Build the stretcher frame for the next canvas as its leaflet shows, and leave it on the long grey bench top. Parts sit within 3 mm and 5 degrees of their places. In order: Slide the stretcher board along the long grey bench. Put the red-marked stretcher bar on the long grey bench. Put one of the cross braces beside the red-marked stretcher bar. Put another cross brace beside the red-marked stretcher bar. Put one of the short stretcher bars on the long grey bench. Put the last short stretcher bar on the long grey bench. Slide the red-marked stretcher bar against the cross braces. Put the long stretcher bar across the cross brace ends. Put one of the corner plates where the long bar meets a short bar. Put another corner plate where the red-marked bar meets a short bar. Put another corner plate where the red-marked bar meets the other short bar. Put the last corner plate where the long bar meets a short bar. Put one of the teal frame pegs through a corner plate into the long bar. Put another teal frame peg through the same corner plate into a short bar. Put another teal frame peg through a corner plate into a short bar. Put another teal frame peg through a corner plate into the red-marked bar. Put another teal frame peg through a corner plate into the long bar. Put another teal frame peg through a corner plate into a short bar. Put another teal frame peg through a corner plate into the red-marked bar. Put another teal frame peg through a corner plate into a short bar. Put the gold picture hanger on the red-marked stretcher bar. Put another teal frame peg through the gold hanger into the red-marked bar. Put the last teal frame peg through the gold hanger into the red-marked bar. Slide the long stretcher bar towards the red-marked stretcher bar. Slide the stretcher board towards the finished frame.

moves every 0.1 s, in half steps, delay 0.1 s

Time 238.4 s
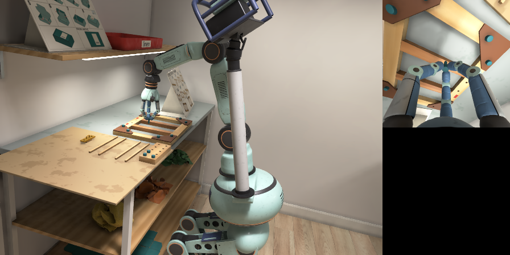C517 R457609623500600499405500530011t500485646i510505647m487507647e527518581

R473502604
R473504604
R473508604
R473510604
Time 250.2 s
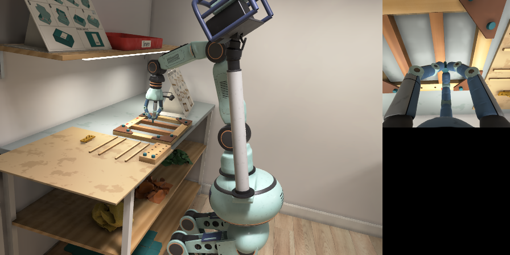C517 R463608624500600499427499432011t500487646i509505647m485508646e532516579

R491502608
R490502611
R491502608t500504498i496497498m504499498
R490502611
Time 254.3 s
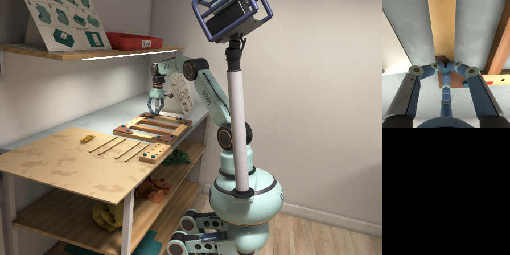C517 R459621688500600500427500432014t500485647i509506647m484509646e510544619

Rm500500499
Ri503501501m503498500
Ri503501501m503498500
hold
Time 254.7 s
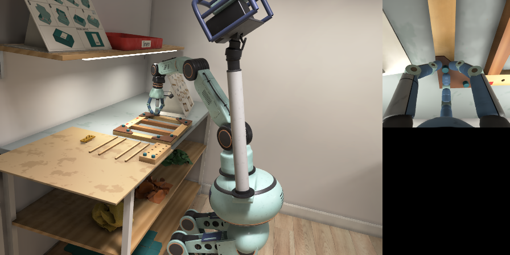C517 R459621688500600500427500432020t500482647i513507647m483510646e510544619

Ri503501501
hold
Ri503501501
R500498500
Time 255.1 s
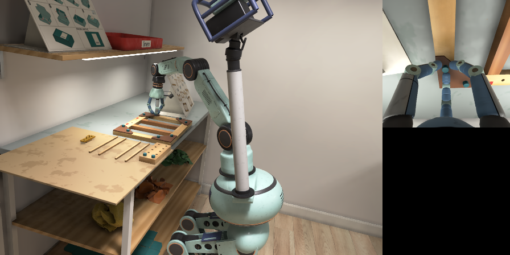C517 R459621688500600500427500432019t500481647i514508647m484509646e510544619

R500486500
R500474500i501501500
R500480500t500499500i502502499m499500500
hold
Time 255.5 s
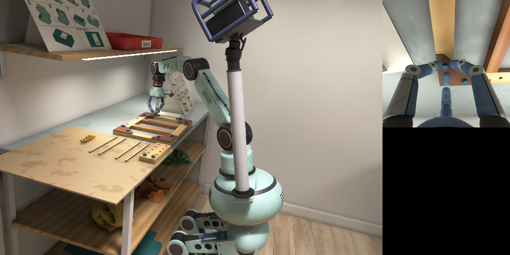C517 R459618688500600500427500432021t500481647i516509648m485509646e510543619

Ri501501499
hold
Rm499501501
Rt500491503i507504503m492505503
Rt500472506i525514506m474515506
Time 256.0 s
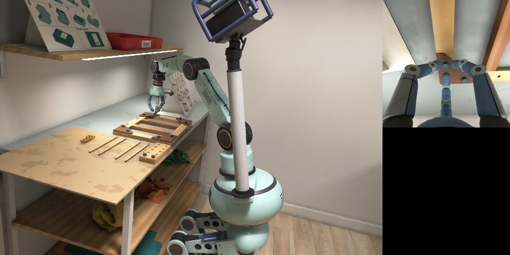C517 R459617688500600500427500432024t500480647i518510647m483510647e510543619

Rt500451503i542524503m458525503
Rt500452497i544526497m456526497
Rt500468494i531518494m469518494
Rt500483495i515509495
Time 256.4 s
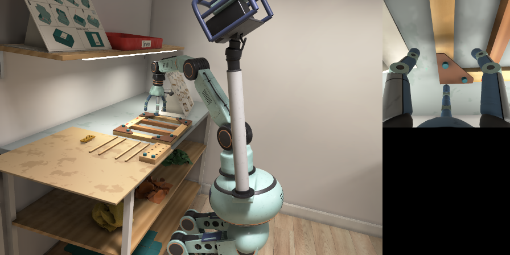C517 R459617688500600500427500432127t500428650i562536650m439536650e510543619

hold
hold
Rt500501500
R499498498t500507500i495497500m505497500
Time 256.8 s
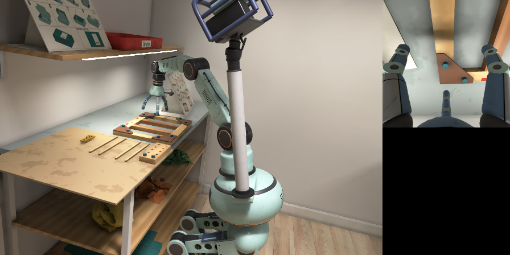C517 R459617688500600500427500432142t500417646i571541647m429541647e510543619

R495490491500502500500t500514500i490494500m510494500
R490482480500506500500t500512500i491495500m510494500
R479482459500510500500t500509500i491495499m509495499
R468486438500516500500t500506500i491495499m509495499
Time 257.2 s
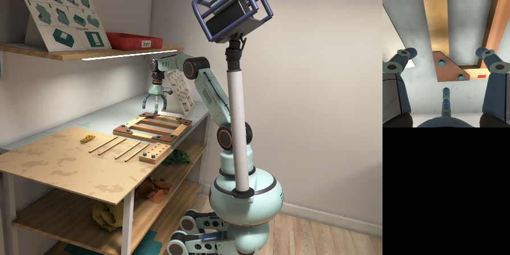C517 R458615685500600500425500434123t500431647i561535647m440535647e510542617

R458492418500520500500t500504500i491495500m509494500
R452496408500522500500t500505500i490494500m510494500
R450498404498524501500t500507500i490494500m511494500
R451498401498524501500t500508500i490494500m510494500
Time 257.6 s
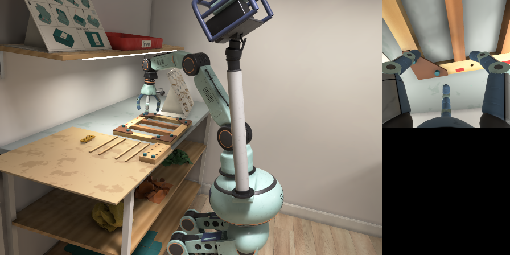C517 R448613667500600501415500447100t500438647i549528647m451528647e509536608

R450500404500524500500t500508500i490494498m510494498
R449500402499524498500t500508500i490494494m510494494
R449502402497524499500t500508500i490494490m510494490
R451502401498524501500t500508500i489494489m511494489
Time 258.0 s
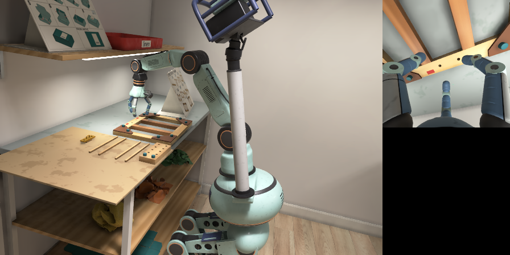C517 R437613645500600501407501463073t500448647i535520643m465520642e507533598

R452502403498524501500t500511494i490494492m510494492
R449504402498524501500t500512491i490495496m509495496
R447506403500524500500t500512488i492495498m508495498
R450504404500524500500t500512491i495497499m505497499
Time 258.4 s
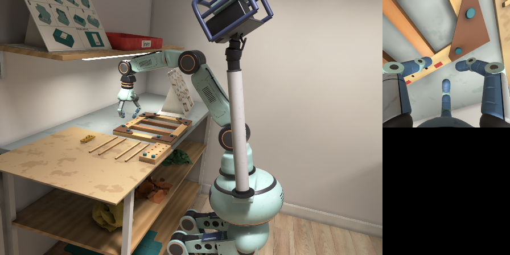C517 R426614624500600500402500481044t500463640i523513633m477513633e504533591

R452502403498524501500t500509495i495497500m505497500
R452500403498524501500t500507498i496498500m504498500
R450500404498524501500t500505499
R450502404498524501500t500504500i498499500m502499500
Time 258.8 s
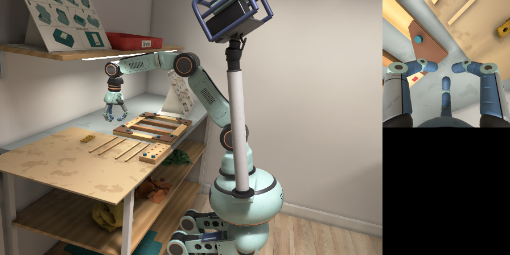C517 R415614603500600500400500499028t500474633i517510633m483510633e499535584

R450504404500524500500t500504500i499500500m501500500
R449504402500524500500t500503499i497498498m503499498
R452504408498524501500t500504500i499500500m501500500
R457502417498522501500t500501499i498498499m502498499
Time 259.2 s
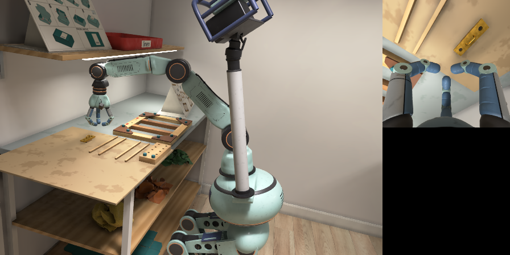C517 R404615582501600501402500517021t500479632i515509632m485509632e491542577

R465502433498516501500t500502501i501500501m499500501
R474508450500512500500t500501499i498499499m502499499
R487514475t500502501i501501501m499501501
R496518493
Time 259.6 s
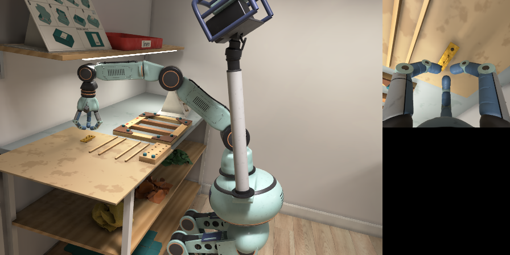C517 R397616569501600500404501529018t500481632i514508632m486508632e484550571

R500512500
R501508502
hold
R500502500
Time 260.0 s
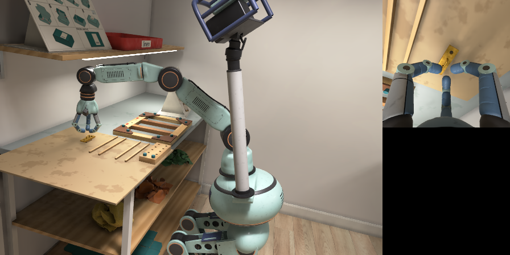C517 R397619569501600500404500529019t500482633i515509633m485509633e483551570

hold
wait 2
R502514499
R501528497
R501530497
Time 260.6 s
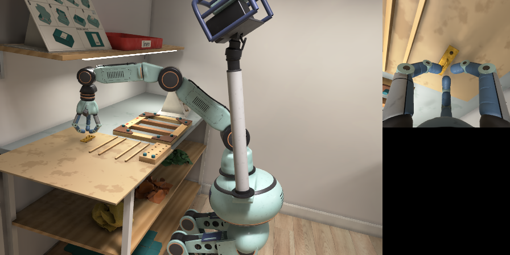C517 R397620568500600500404500529020t500482633i515509633m485509633e483551570

R501524497
R502514499
hold
hold
